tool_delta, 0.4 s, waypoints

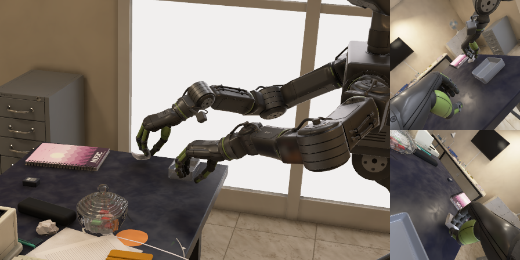R -103 718 1747, -26 97 3, -93 -24 -27, 1, tips 15 40 123, 21 56 125, 4 56 125, -13 52 122, -27 54 109. L 21 693 1537, -33 93 17, 82 37 -43, 19, tips 15 -30 124, 21 -64 125, 4 -64 126, -12 -64 121, -27 -66 109. Camera 756, 1 35 94, 100 -4 0

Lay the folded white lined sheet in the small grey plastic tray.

R513490464497505477499t500504499i500497499m500499500r500499500l500500500 L500500500500500500501t500501501i500499500m500500500r500500500l500500500
